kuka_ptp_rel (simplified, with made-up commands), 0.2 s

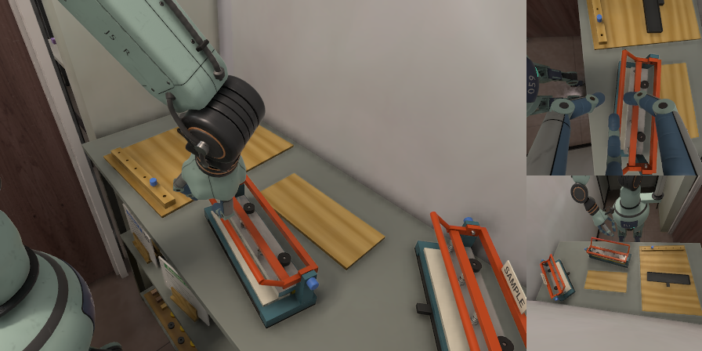R joints 36 10 129 40 54 -31, 326 -93 193, 16 46 -87, 84 -53 -13, 32, tips 0 -24 147, 21 12 146, -21 12 147. Torso joints 304. Base. Camera 97 -504 614, 50 59 -63, 77 -63 3

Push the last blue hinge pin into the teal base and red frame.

PTP_REL {A1 -10.30, A2 -6.58, A3 5.94, A4 -2.36, A5 -8.43, A6 9.33}
GRIP(32.4)
